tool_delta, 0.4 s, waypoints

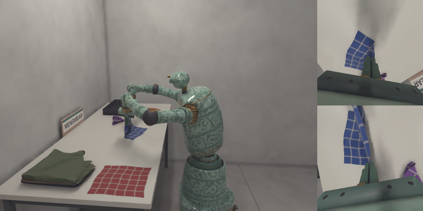R -222 545 1811, -2 94 -35, -100 0 7, 2. L -228 543 1580, -8 93 35, -99 -13 11, 2. Base. Camera 1436, 0 25 97, 100 0 0

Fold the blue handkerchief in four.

R490532526502500500498 L512529528502500500499 B500500500
